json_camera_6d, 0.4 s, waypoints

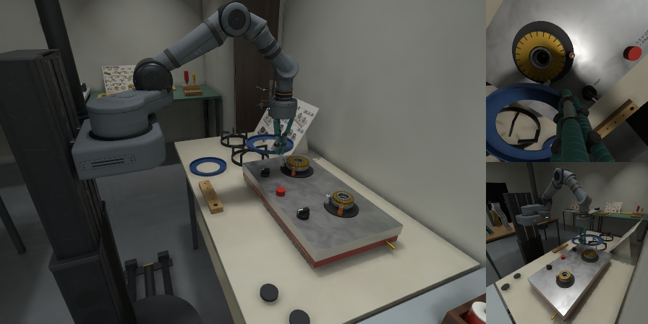R 140 -45 1032, -1 90 44, 26 43 -86, 7. Base. Camera 588, 1 -89 -45
{"arm": {"position": [0.140, -0.045, 1.032], "rotation": [0.966, -0.106, 0.236, 0.258, 0.432, -0.864], "gripper": 0.007}, "base": [0.000, 0.000, 0.000]}

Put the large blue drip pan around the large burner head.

{"arm": {"position": [0.231, -0.004, 0.969], "rotation": [0.966, -0.114, 0.232, 0.258, 0.435, -0.863], "gripper": 0.000}, "base": [0.000, 0.000, 0.000]}
